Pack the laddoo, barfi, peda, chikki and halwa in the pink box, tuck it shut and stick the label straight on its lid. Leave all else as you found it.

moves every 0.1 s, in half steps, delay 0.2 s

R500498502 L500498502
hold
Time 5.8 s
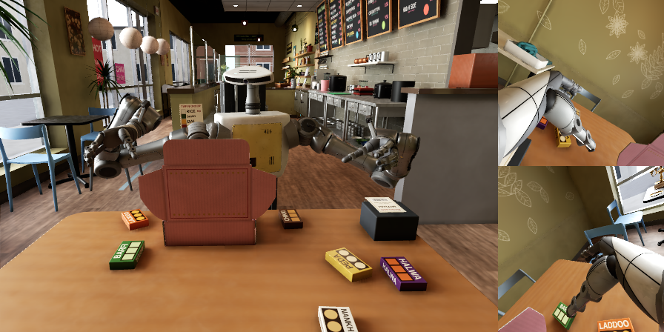C516 R402554469528546416405498468104t509490633i525612635m507613635r489613631e356584559 L576552453414523454458521588104t509510633i525388635m507387635r489387631e645597559

Lr499511501
Lr499545493
Li501500500r500563468
Lr501552444
Lr502522451
hold
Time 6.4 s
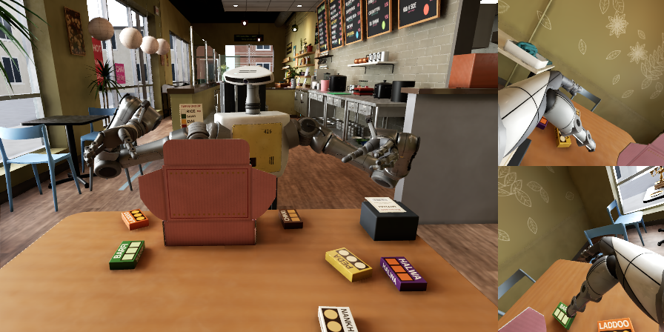C516 R402554469528546416405498468104t509490633i525612635m507613635r489613631e356584559 L576552453414523454458521588104t509510633i525388635m507387635r487446610e645597559

Lr500499492
Lr500500498
hold
Rr500489501
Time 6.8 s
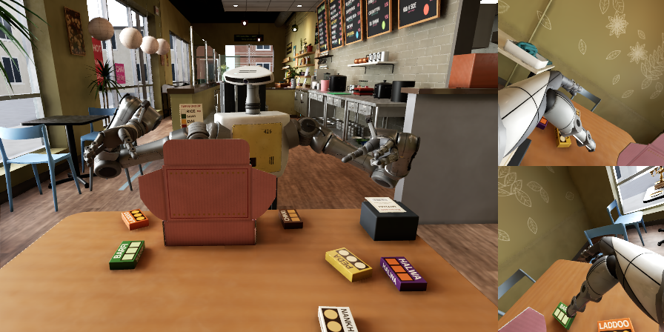C516 R402554469528546416405498468104t509490633i525612635m507613635r489613631e356584559 L576552453414523454458521588104t509510633i526388635m507387635r489456572e645597559

Rr499455493
Ri501500500r499437468
Rr500449443
Rr500478451
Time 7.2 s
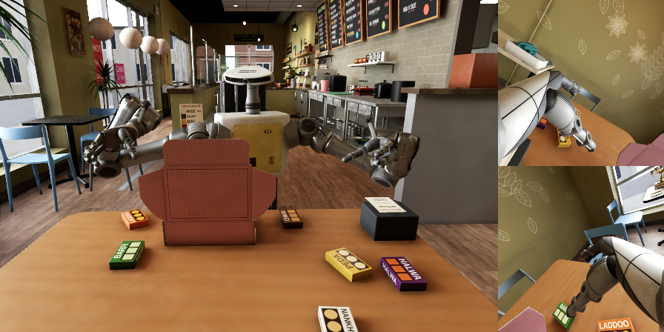C516 R402554469528546416405498468104t509490633i525612635m507613635r488565621e356584559 L576552453414523454458521588104t509510633i526388635m507387635r489456572e645597559

hold
Rr501500493
Rr501500498
R501494504 L500496502
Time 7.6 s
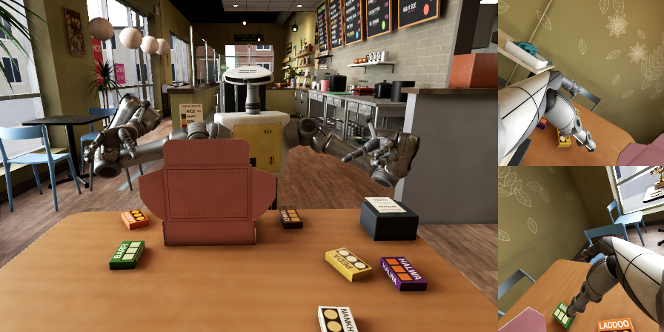C516 R402554469528546416405498468104t509490633i526612635m507613635r488543572e356584559 L576552453414523454458521588104t509510633i526388635m507387635r489456572e645597559

R501486504e500488498 L501486504e500490500
R500474502e500476500 L501474504e500476500
R500464502e500464500 L501464504e498464500
R500454502e500454498 L500456502e500458498
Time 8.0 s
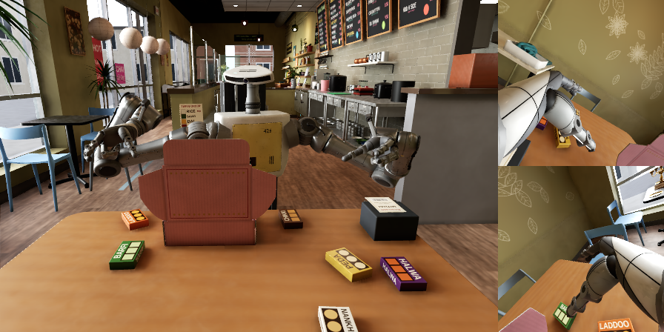C516 R402552469528546416405498468104t509490633i526612635m507613635r489544572e356582559 L576550453414523454458521588104t509510633i526388635m507387635r489456572e645594559

R500444502e499446494 L500444502e500452494
R500446502e499448494 L500444502e501452496
R501452504e500454498 L500452502e500456498
R501456504e500456500 L500458502e500458500
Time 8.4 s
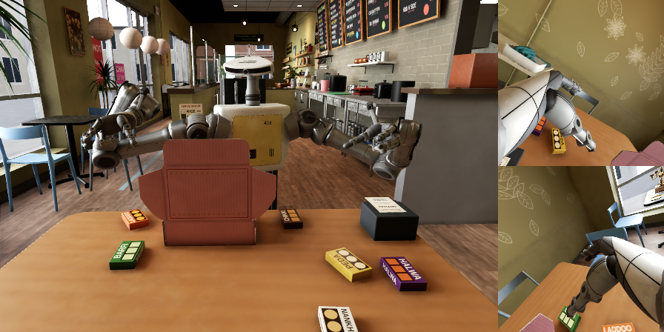C516 R402541469528546416405498468104t509490633i526612635m507613635r489544572e356572558 L576539453414523454458521588104t509510633i526388635m507387635r489456572e645584559

R500454502e500456498 L500456502e500458500
R500454502e500456498 L501456504e500458500
R500454502e500454498 L501454504e500458500
R501458504e500456500 L500458502e500460500
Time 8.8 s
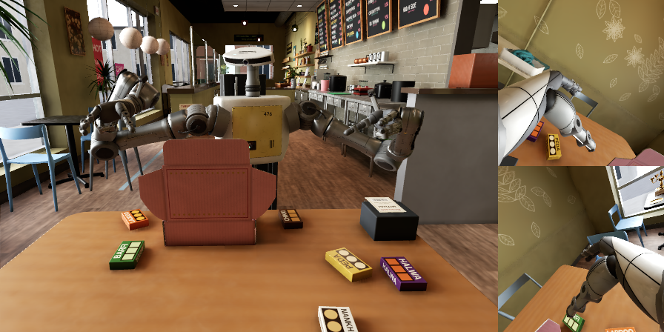C516 R402532469528546416405498468104t509490633i526612635m507613635r489544572e356563558 L576530453414523454458521588104t509510633i526388635m507387635r489456572e645575559

R501460504e500460500 L500460502e498462500
R500456502e500456498 L500456502e500458498
R500458502e500458498 L501456504e500460500
R500460502e500460498 L501460504e500462500
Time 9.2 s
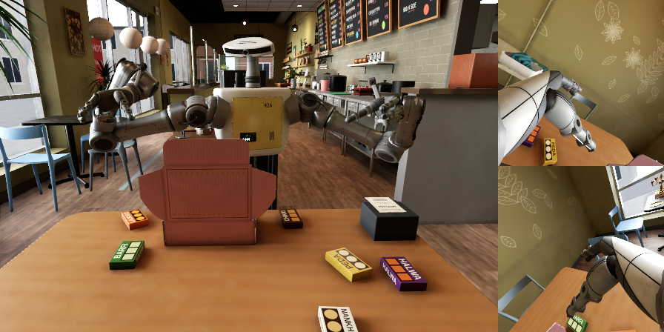C516 R402523469528546416405498468104t509490633i526612635m507613635r489544572e356554558 L576521453414523454458521588104t509510633i526388635m507387635r489456572e645566559

R501460504e500462500 L500462502e498464500
R501456504e500456500 L500456502e498460499
R501454504e500454498 L500454502e498458499
R500456502e500456498 L501456504e500458500
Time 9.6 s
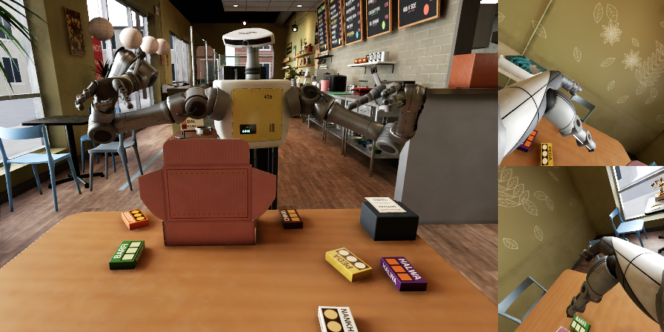C516 R402515469528546416405498468104t509490633i526612635m507613635r489544572e356545558 L576513453414523454458521588104t509510633i526388635m507387635r489456572e645558559

R500464502e500462502 L501464504e499464502
R500474502e501472506 L500474502e497472505
R501484504 L500486502
hold
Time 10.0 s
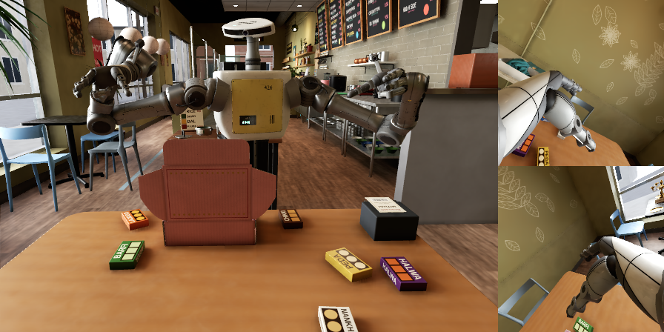C516 R402508469528546416405498468104t509490633i526612635m507613635r489544572e356538559 L576506453414523454458521588104t509510633i526388635m507387635r489456572e645550559

hold
hold
hold
hold
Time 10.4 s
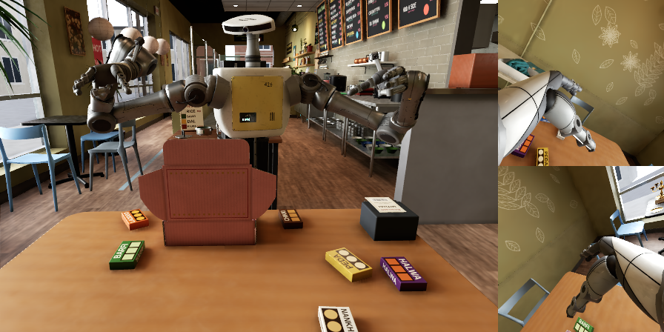C516 R402507469528546416405498468104t509490633i526612635m507613635r489544572e356537559 L576505453414523454458521588104t509510633i526388635m507387635r489456572e645550559

B499503493
B497509479
B495517460
B494523446
B494526439
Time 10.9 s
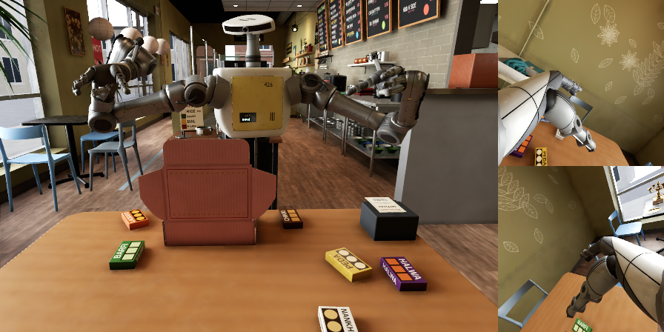C516 R399508474524546415404498472104t509490633i526612635m507613635r489544572e357537569 L572505451412523457462521590104t509510633i526388635m507387635r489456572e645550553

B494525440
B494522448
R500500498 B495516462
B498508480
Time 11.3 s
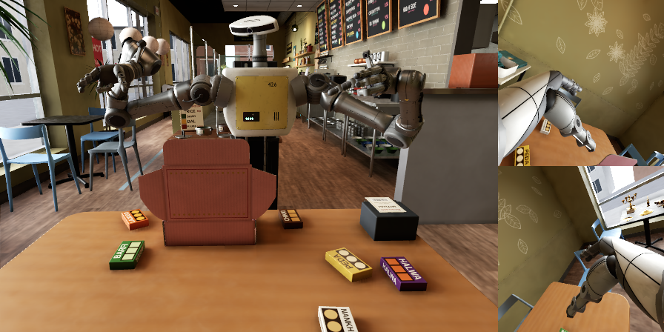C516 R389507499509546412401498488104t509490633i526612635m507613635r489544572e363537599 L555505447406523473478521595104t509510633i526388635m507387635r489456572e644550535

hold
hold
hold
hold
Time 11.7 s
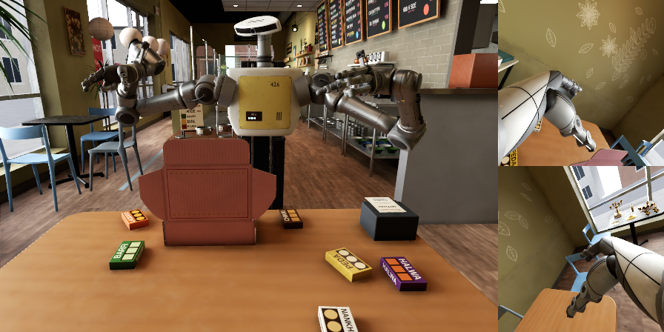C516 R386507507505546411400498494104t509490633i526612635m507613635r489544572e365537605 L550505446405523478483521596104t509510633i526388635m507387635r489456572e644550531

hold
hold
hold
hold
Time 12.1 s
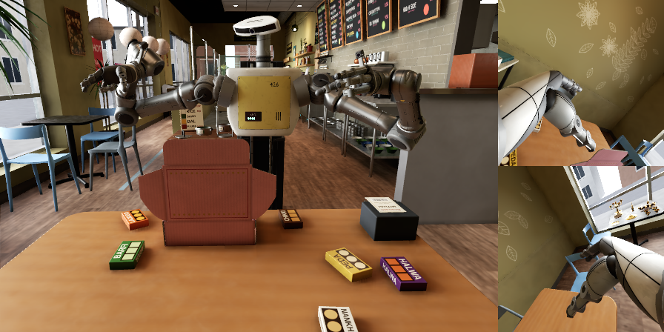C516 R386507507505546411400498494104t509490633i526612635m507613635r489544572e365537605 L550505446405523478482521596104t509510633i526388635m507387635r489456572e644550531

hold
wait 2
R504500499500498500500
R510504491503492497500
R518508483505484497500
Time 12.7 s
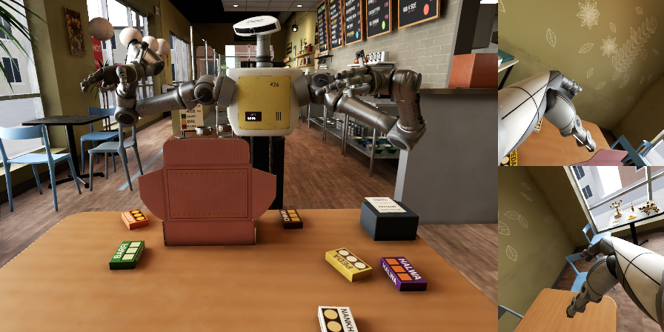C516 R386507507505546411400498494104t509490633i526612635m507613635r489544572e365537605 L550505446405523478482521596104t509510633i526388635m507387635r489456572e644550531

R527510475507478494500
R535514466508472492500
R543514460507464488500
R551512458507458486500
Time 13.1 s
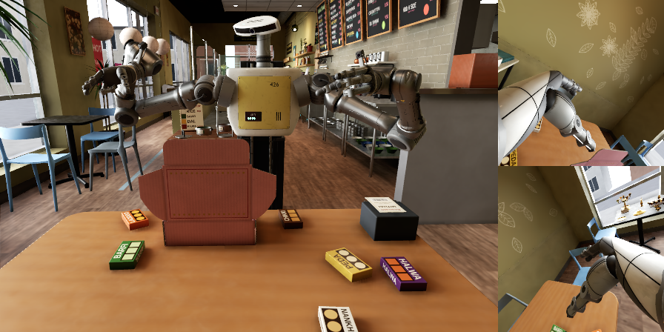C516 R391509502517549415402502481104t509490633i526612635m507613635r489544572e365537603 L550505446405523478482521596104t509510633i526388635m507387635r489456572e644550531

R558508454504452483500
R562502451501450479500
R563494449495448472500e503516462
R561482447490448468500e503514462
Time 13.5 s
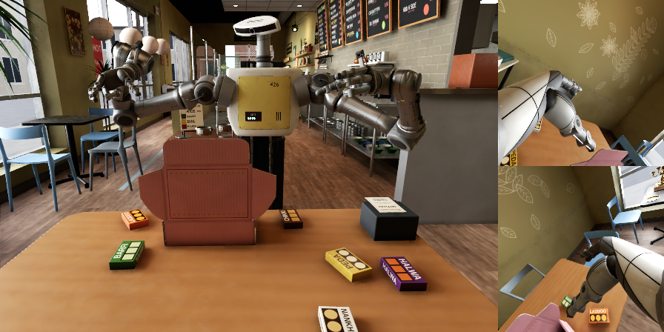C516 R403512493547549427413514453104t509490633i526612635m507613635r489544572e364539597 L550505446405523478482521596104t509510633i526388635m507387635r489456572e644550531

R550468444484452463500e502512460
R534454438476458456500e504512458
R511446429471468452500e505516455
R479442417468480448500e506514451
